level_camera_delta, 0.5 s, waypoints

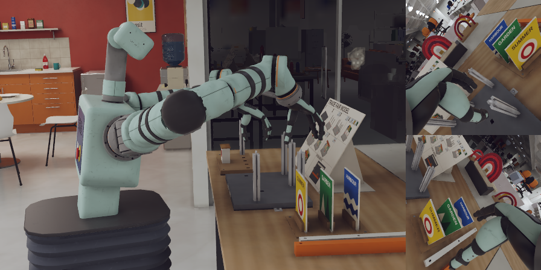R 245 280 1298, 0 100 1, 88 0 47, 81, tips 13 -10 103, 18 89 104, 3 90 105. L 151 334 1568, 1 100 0, -100 1 0, 44, tips 10 -11 104, 18 -68 105, 4 -68 105. Base. Camera 1413, -1 20 98, 100 3 0

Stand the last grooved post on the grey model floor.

R499497513499500500500 L500501512499500500501t500500500i500499500m500499500 B521595502
